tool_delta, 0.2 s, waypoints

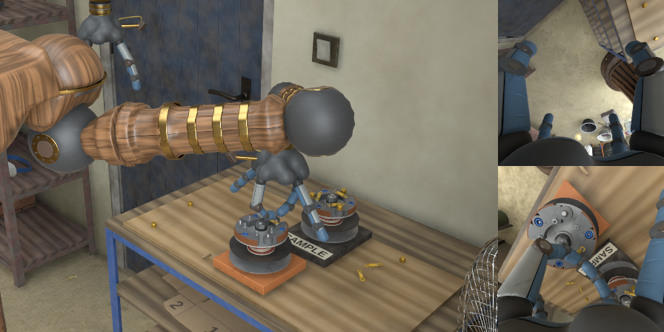R 80 768 1339, -4 100 -4, 74 5 67, 10, tips 0 -13 161, 146 0 157, 0 16 163, -146 0 158. L -388 587 1787, 0 100 0, 87 0 -50, 195, tips 0 110 179, 110 0 179, 0 -110 179, -110 0 179. Camera 900, 1 43 90, 100 -2 0

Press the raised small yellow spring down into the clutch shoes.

R499502514499500500521t500478516i500500500m500500500r500500500 L501501500
